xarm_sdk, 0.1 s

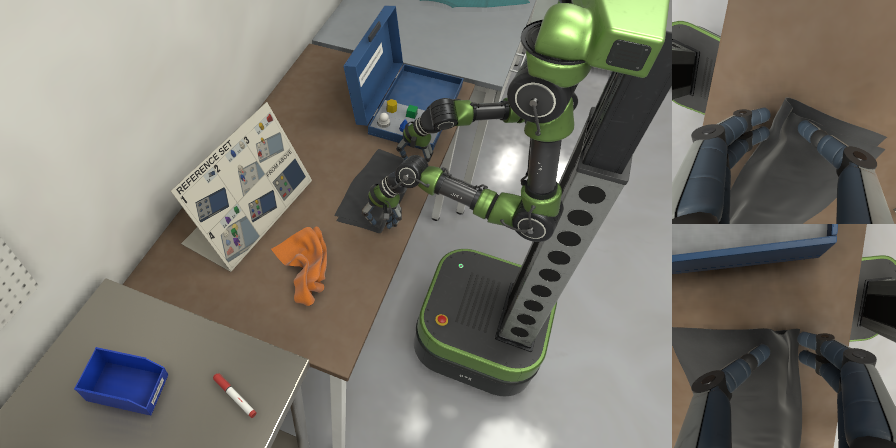R 392 -70 26, 0 0 -100, -100 0 0, 31, tips 0 -24 146, 12 23 146, -12 23 147. L 400 212 25, 0 0 -100, 94 34 0, 30, tips 0 24 145, 12 -23 146, -12 -23 146. Base. Camera 96 1241 1363, 25 -57 -78, -92 -40 -1
right.set_servo_cartesian([391.9, -69.8, 25.9, 179.9, -0.1, -90.0])
right.set_gripper_position(206)
right.move_thumb(0.0, -24.3, 145.6)
right.move_index(11.5, 23.2, 146.3)
right.move_middle(-11.5, 23.4, 146.6)
left.set_servo_cartesian([399.5, 211.6, 25.0, -180.0, 0.1, 109.9])
left.set_gripper_position(204)
left.move_thumb(0.0, 24.2, 145.2)
left.move_index(11.5, -23.3, 146.4)
left.move_middle(-11.5, -23.0, 146.3)
base.move(0.0, 0.0, 0.0)

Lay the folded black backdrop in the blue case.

right.set_servo_cartesian([391.4, -69.2, 30.5, 179.9, -0.1, -90.0])
right.set_gripper_position(202)
right.move_thumb(0.0, -23.9, 145.5)
right.move_middle(-11.5, 23.6, 146.5)
left.set_servo_cartesian([399.4, 211.3, 29.5, -180.0, 0.1, 109.9])
left.set_gripper_position(202)
left.move_thumb(0.0, 24.1, 145.2)
left.move_index(11.5, -22.8, 146.3)
left.move_middle(-11.5, -23.8, 146.5)
base.move(-0.1, 0.1, 0.0)
